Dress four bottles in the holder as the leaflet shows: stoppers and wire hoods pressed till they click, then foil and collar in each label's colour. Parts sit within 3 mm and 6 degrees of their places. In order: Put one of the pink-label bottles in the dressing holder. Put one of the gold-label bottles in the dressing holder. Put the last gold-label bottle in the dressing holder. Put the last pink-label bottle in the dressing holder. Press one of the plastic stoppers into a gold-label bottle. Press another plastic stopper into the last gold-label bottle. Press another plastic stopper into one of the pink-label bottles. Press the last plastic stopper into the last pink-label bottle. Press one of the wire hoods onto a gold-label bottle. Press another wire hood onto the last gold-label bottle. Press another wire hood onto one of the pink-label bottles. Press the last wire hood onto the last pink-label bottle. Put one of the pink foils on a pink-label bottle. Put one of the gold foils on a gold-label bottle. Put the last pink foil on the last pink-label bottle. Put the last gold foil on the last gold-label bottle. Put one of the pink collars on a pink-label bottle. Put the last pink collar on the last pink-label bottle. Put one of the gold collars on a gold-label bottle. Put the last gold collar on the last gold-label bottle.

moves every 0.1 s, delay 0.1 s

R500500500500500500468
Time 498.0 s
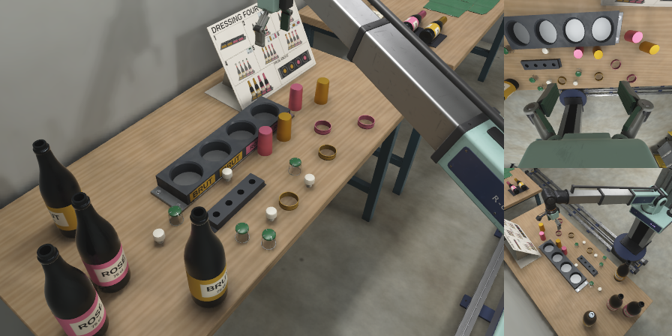C545 R514636512500600500563500578096e527586492

R496500494
R489501486
R479502474
R471502463
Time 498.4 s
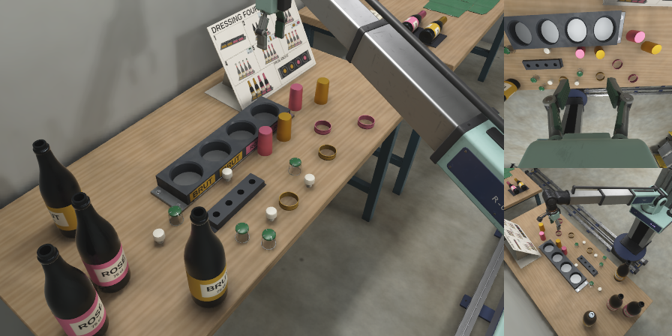C545 R511637508500600500563500578064e524586488

R465503455
R461503450
R460503449
R460503449
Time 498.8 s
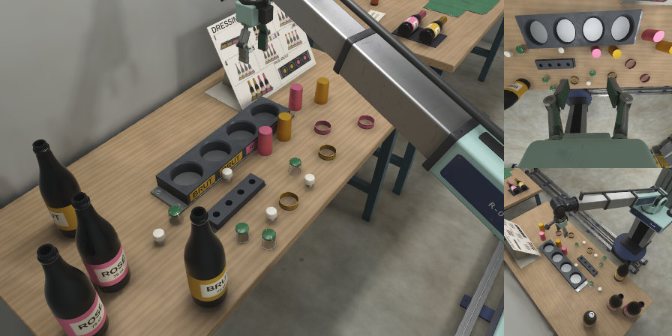C545 R498638491500600500563500578064e513588473

R460503448
R460504448
R460504448
R460503449
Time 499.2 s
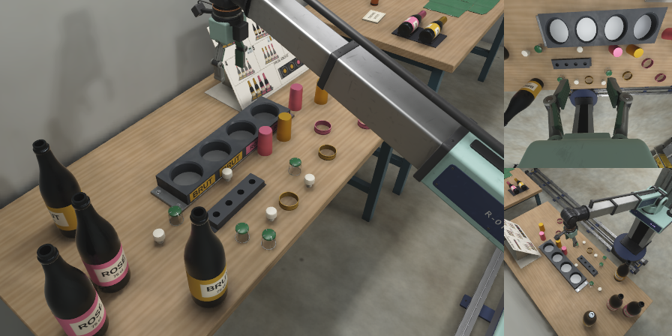C545 R484639473500600500563500578064e501589456

R460503449
R460503448
R460504448
R460503448
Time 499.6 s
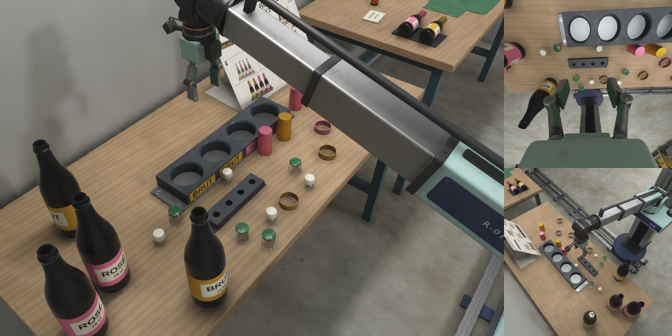C545 R470640455500600500563500578064e488590440

R459503449
R459503449
R460503448
R460503448
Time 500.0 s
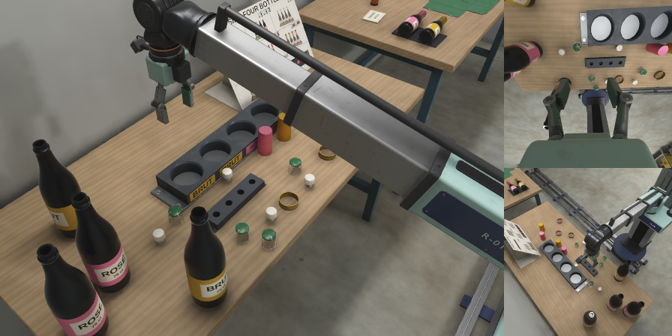C545 R455641437500600500563500578064e476591425

R460503448
R460503449
R460503449
R460503448
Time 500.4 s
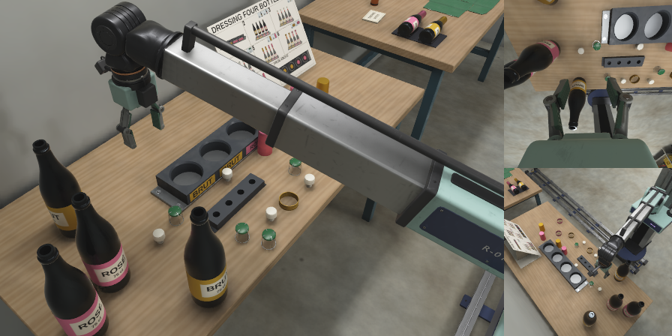C545 R441642419500600500563500578064e463592409

R459503448
R459504448
R461503451
R464503454
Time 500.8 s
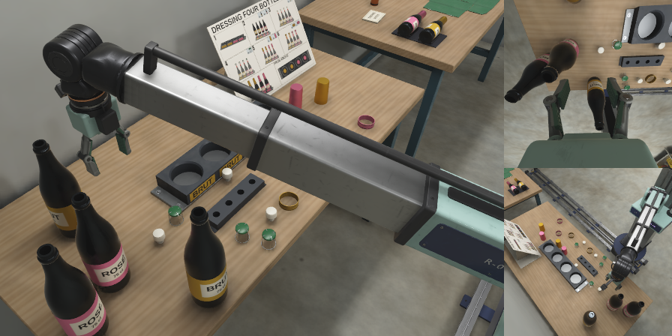C545 R427643401500600500563500578064e450592393

R470502461
R478502471
R486501482
hold
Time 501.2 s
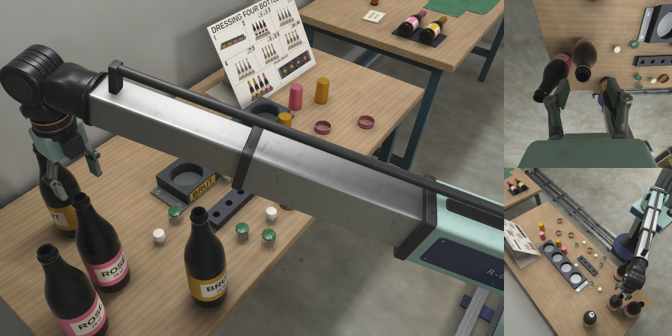C545 R418644390500600500563500578064e441593383

R498500497
hold
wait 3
R500510500
R500521500
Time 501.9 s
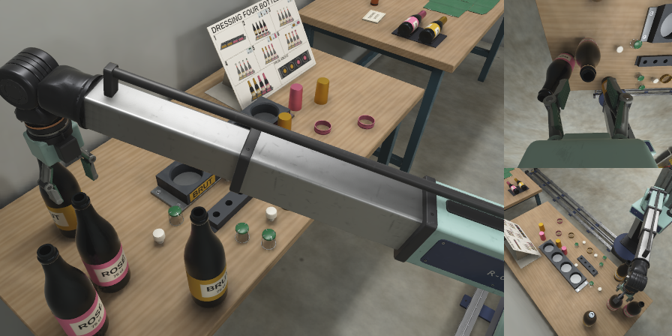C545 R418644389500600500563500578064e441594383

R500533501
R500537501
R500533500
R500525500
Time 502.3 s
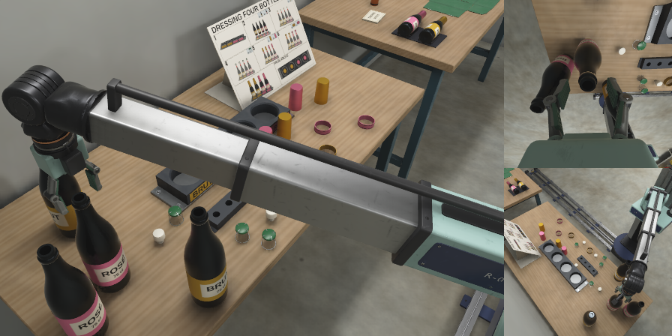C545 R418655389500600500563500578064e441604383

R500515500
hold
hold
R500500500500500500460
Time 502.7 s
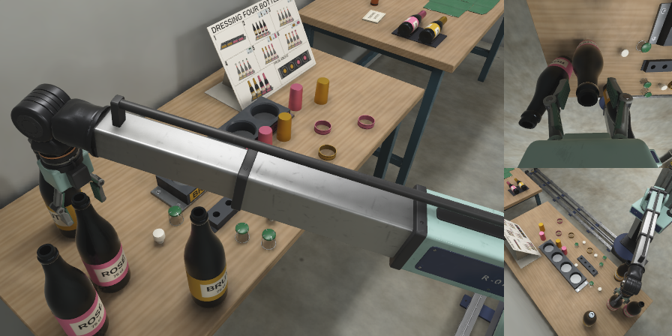C545 R418660389500600500563500578064e441607383

hold
hold
hold
hold
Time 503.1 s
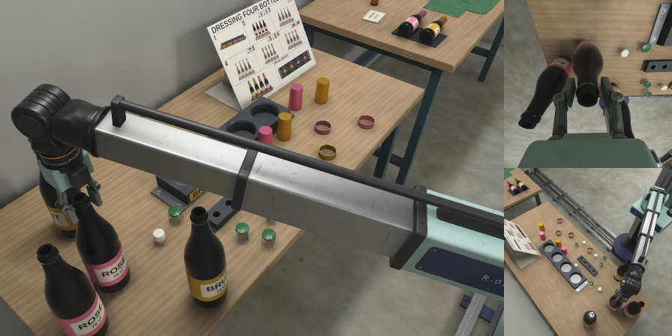C545 R418660389500600500563500578035e441607383

hold
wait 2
R501489501
R502477503
R507463511
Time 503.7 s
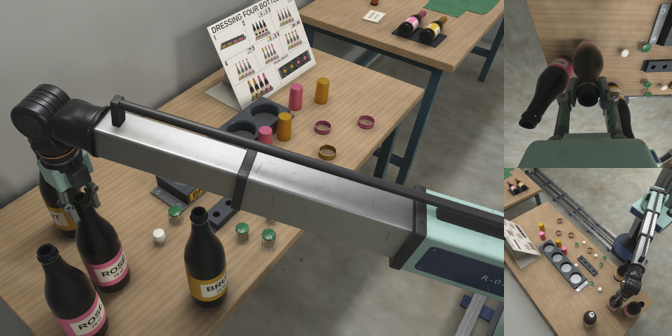C545 R417659390501600500563500578035e442606383

R515453520
R523456534
R530468546
R535479553
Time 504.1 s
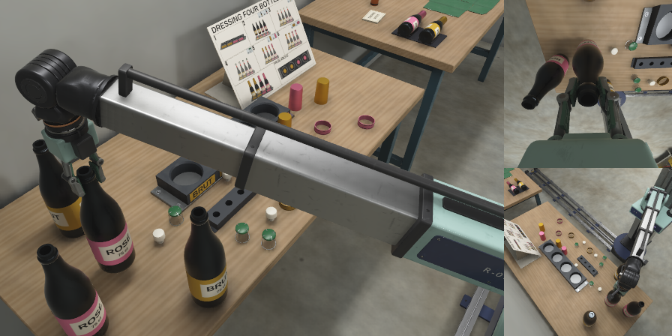C545 R424646400500600500563500578035e447595392

R536486555
R536488555
R536489555
R537489556
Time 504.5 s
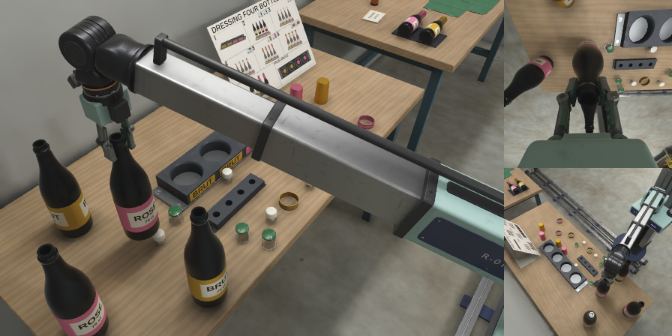C545 R436643419500600500563500578035e459592409

R537489556
R537489556
R536489555
R536489555
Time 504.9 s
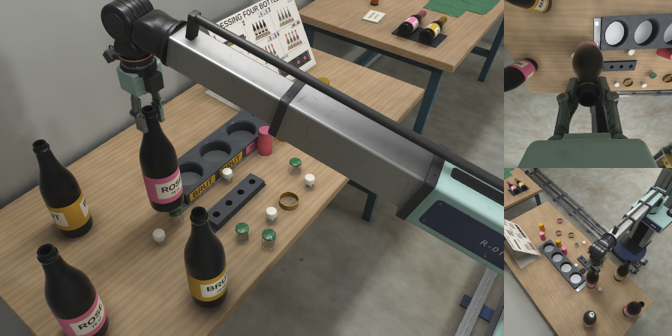C545 R449642439500600500563500578035e470591427

R536489555
R537488555
R537488556
R537488556
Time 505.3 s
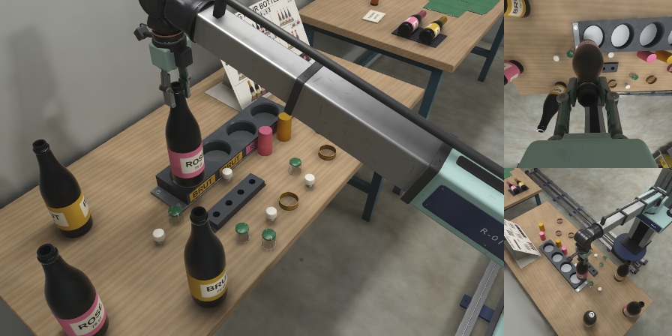C545 R462640459500600500563500578035e481589444

R536489556
R536489555
R536489555500499500500
R537489555
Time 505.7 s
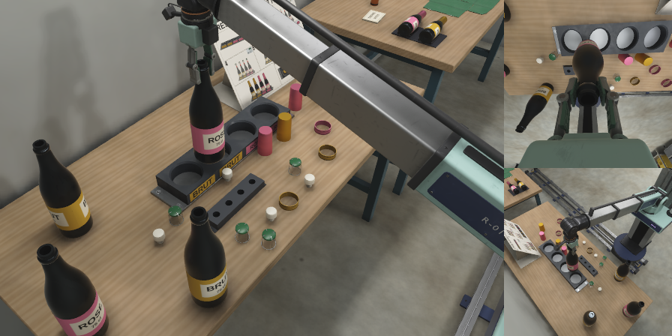C545 R474638479500600500562500578035e492587462

R537489555
R536489555
R536488555
R536488555
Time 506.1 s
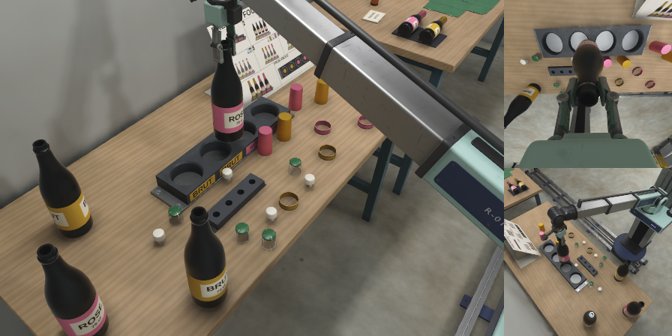C545 R487636498500600499562500579035e502585480

R537488555
R536489555
R536489555
R535492554
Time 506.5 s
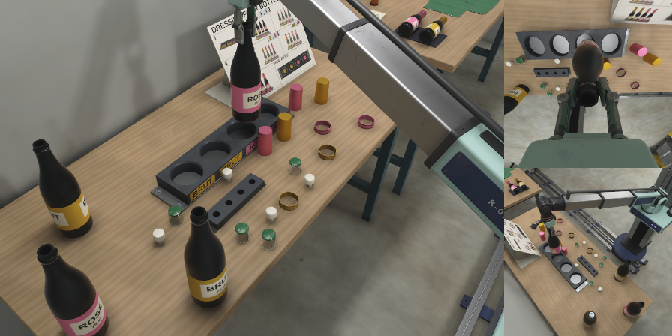C545 R499634518500600499562500579035e513583498

R534497550
R528509541
R520519529
R511523516
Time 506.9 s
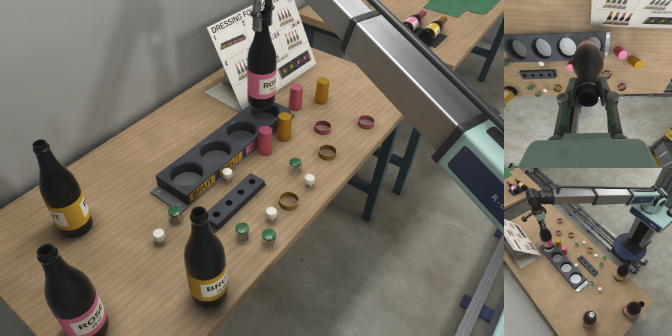C545 R509638534500600500562500579035e522587513

R505520506
R502510501
hold
hold
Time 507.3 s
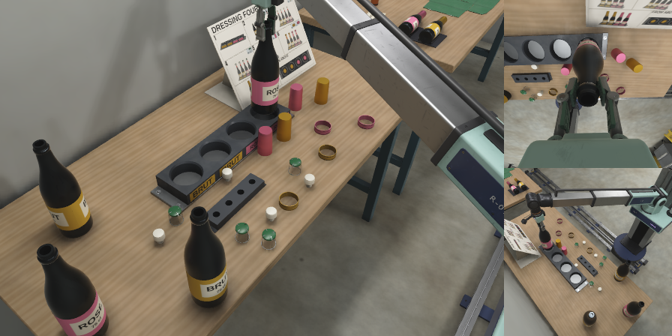C545 R510645536500600499562500579035e523593514

R501494499
hold
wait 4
R501492498
hold
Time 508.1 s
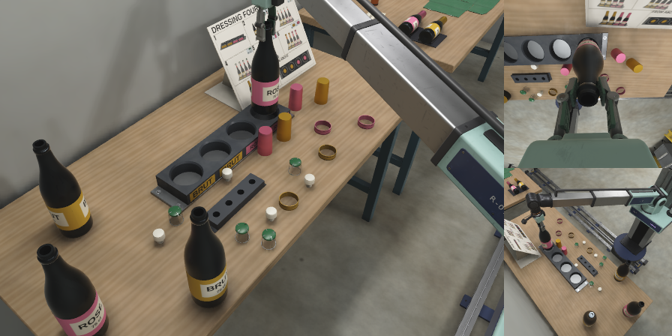C545 R510645536500600500562500579035e523593514

hold
hold
hold
R501503499
R501512499
